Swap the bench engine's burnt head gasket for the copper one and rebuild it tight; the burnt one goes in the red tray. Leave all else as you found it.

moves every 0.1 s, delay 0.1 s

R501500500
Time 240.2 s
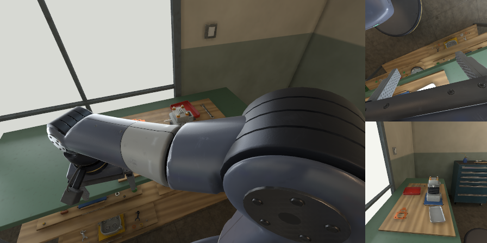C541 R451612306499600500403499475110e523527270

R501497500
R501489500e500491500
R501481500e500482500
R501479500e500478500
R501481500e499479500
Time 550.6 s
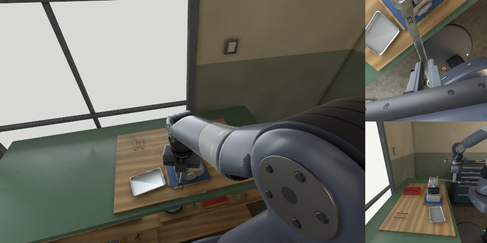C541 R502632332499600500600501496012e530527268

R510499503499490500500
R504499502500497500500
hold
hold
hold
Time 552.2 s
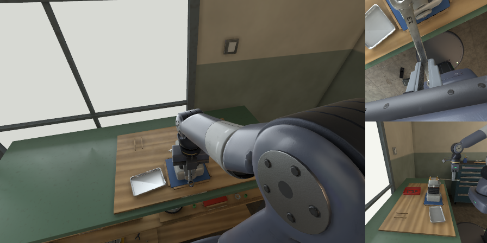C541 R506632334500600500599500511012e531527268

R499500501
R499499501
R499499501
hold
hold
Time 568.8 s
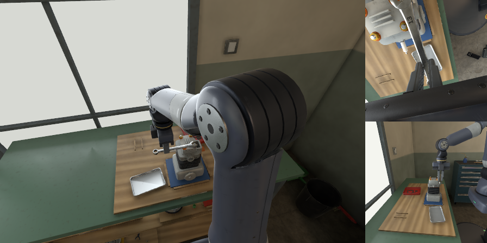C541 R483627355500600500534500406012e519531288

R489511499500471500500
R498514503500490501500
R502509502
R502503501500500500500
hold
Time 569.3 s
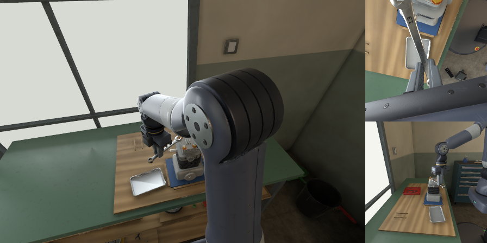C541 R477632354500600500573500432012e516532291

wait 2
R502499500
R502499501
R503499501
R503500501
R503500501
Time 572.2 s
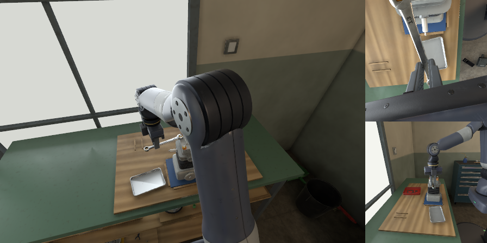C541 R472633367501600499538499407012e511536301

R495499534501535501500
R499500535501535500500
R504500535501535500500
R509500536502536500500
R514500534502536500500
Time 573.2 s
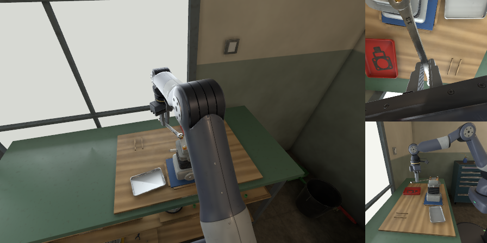C541 R482633402499600498415499447012e510553326

R537499515502537499500
R539500510501537499500
R540499505501536498500
R538499500501533498500
R534499497501529498500
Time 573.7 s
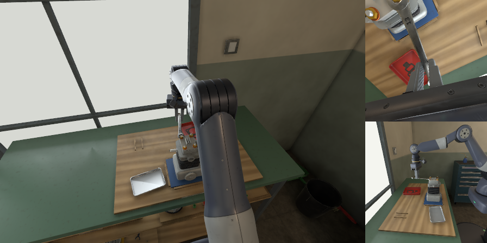C541 R498633407498600500400498503013e517553327

R528499495500523498500
R524499494500519498500
R519500494499513498500
R516499494499510497500
R513499495
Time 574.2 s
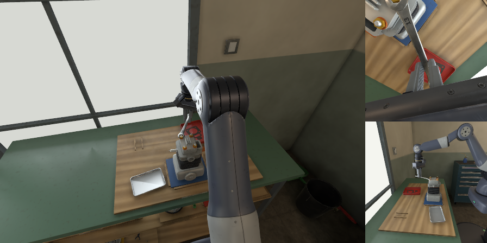C541 R506633406498600501406497534013e522550325

R511499496499504498500
hold
hold
R512499495499505497500
R513499494499507497500
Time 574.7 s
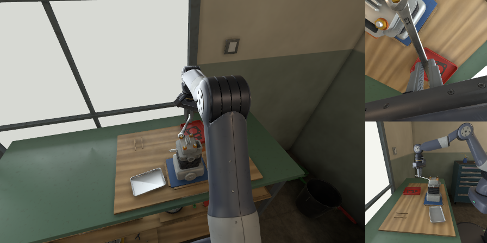C541 R508633405498600501408498538013e522549324

R511499495499505498500
hold
hold
R511499495499505498500
R513499494499507498500
hold
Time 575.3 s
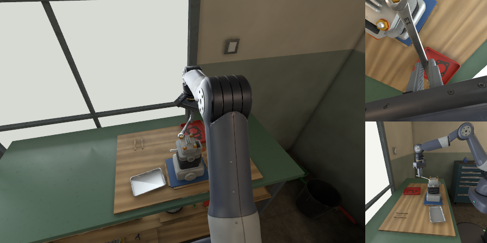C541 R509633405498600501409498542013e523549324

hold
hold
R511499494499505498500
R513499493499507498500
hold
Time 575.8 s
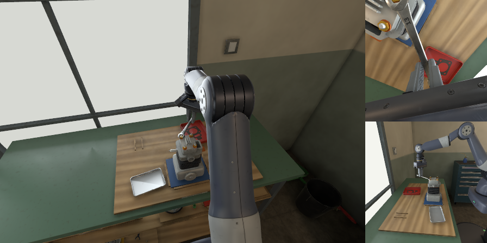C541 R510633404498600501412497547013e523548323

hold
hold
R511500494498505497500
R513500493498507498500
R512500493498506498500
hold
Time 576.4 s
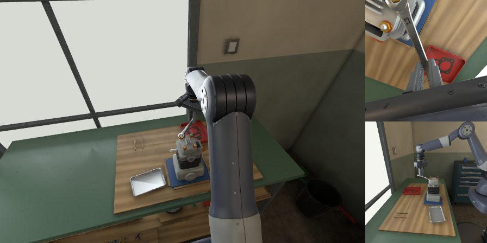C541 R511633403498600502414497551013e524547322

hold
R511500493498505498500
R512500492498507498500
hold
hold
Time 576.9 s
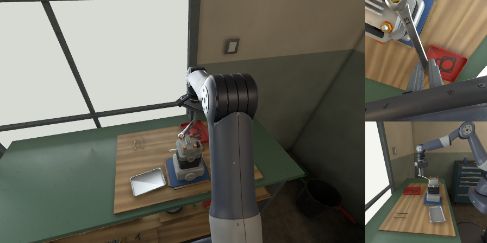C541 R512633403497600502416497555013e525547322

R505500497498497497500
R500500500498491497500
R498500501499491498500
R496499502500492499500
R498499504500494500500
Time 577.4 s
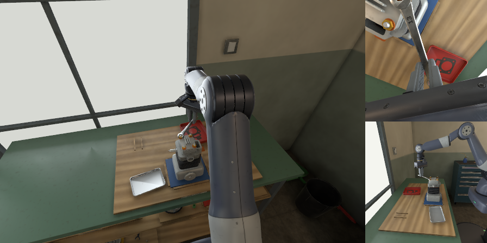C541 R511633404500600500412500547012e522549324

R500500506
R502499507
R503497507
R502490505
R503484502
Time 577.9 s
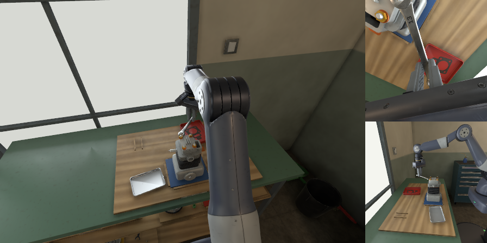C541 R510632408500600500410500543012e522551327

R509485494
R517491488
R526495481
R530498476500501500500
R527502477
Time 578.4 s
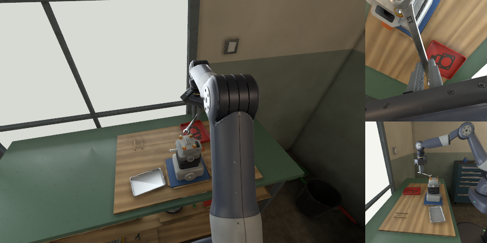C541 R517627404500600500410500543012e526547322

R519506483
R509511489
R503513493
R500508497
hold
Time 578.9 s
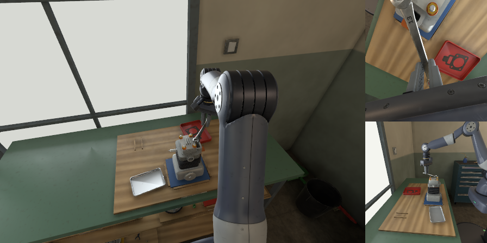C541 R526632396500600500410500544012e529543317

R500499499
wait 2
R500499498
R499499496
R499499496
R499499497
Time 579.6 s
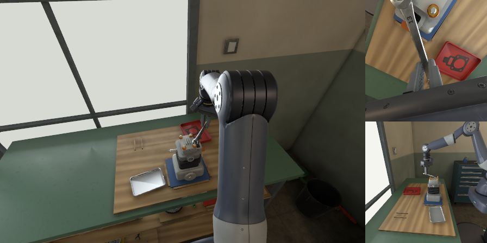C541 R525632395500600501410500544012e529542316

R498499497
hold
R499499498
R499500499
R498500498
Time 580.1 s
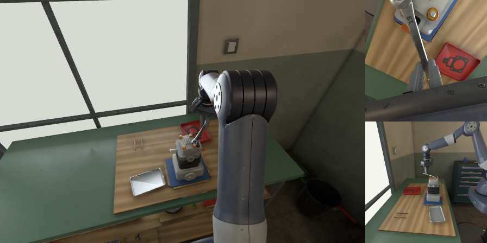C541 R525632395500600500410500544012e529542316

R498499498
R499499497
R500499497
R501499496
R501499496
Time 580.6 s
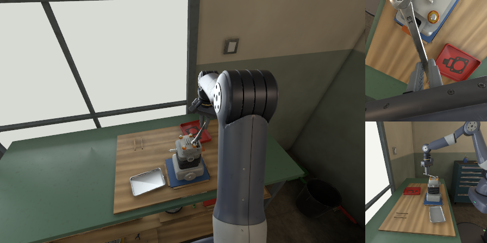C541 R524632394500600500410500544012e528542316

hold
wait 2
R501499498
R502500496500501500500
R506500494500505500500
R509500493500509500500
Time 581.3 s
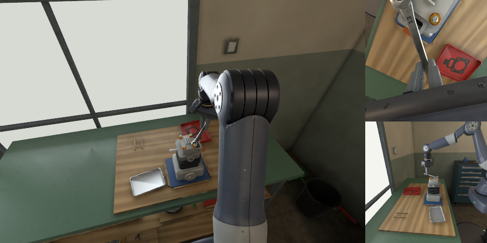C541 R525632393500600500411500545012e529541314

R515500490500516500500
R520500485499523500500
R522499480499528499500
R521499476500530499500
R519499472500532499500
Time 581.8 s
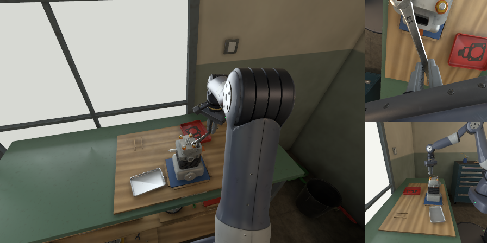C541 R534633385500600500437500578012e533537307

R515500470499532500500
R511499472499529500500
R507499473499526500500
R504499478499520500500
R502499483499515500500
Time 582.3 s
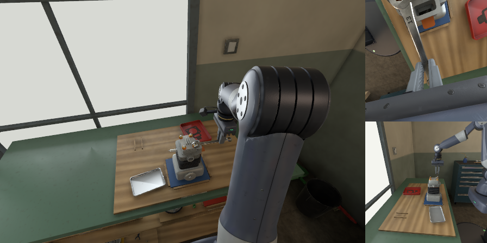C541 R540633371500600501487499599012e534532296

R501499487499511500500
R501499491499507500500
R500499497499501500500
R500499502499496500500
R500499503499495500500
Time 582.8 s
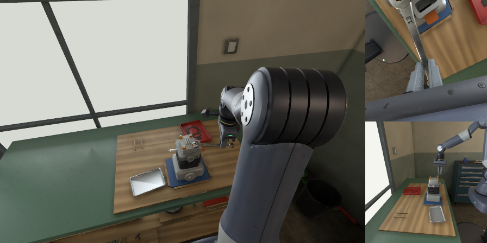C541 R541633367500600501501499600012e534531294

R500499503499496500500
R503499502
R506499502
R509499502
R509499504500498500500
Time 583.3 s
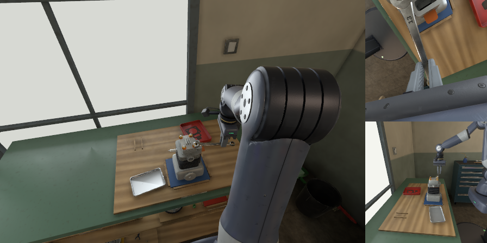C541 R542633369500600500496500600012e534532296

R504499514500488500500
R497498525501477500500
R488499539501464501500
R478500546500454501500
R469500545500451500500
